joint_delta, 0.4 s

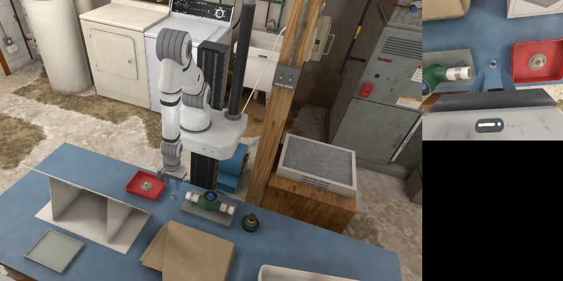R joints -5 34 144 0 1 5, 362 29 78, 0 0 -100, 0 -100 0, 36. Torso joints 611. Base. Camera 1064 395 1013, -73 -22 -65, -35 94 7

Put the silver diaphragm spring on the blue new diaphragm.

R504540493510466485500 B500500500
